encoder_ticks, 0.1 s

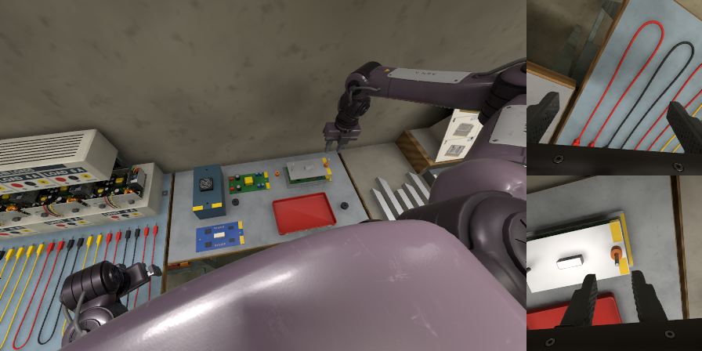R joints 102 70 -124 86 -67 5 -52, 452 -465 171, 0 0 -100, -37 -93 0, 35. L joints -40 11 2 137 12 -92 5, 278 289 132, 10 15 -98, -18 97 13, 110. Torso joints 871. Base. Camera 116 -30 748, 49 -21 -85, -39 -92 0
3204,2846,638,3031,1284,2109,1452,35,1594,2176,2068,3607,2179,1005,2104,110,871,0,0,2048

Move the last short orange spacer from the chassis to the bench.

3166,2839,637,3014,1322,2106,1364,35,1593,2176,2069,3607,2179,1006,2103,110,871,0,0,2048
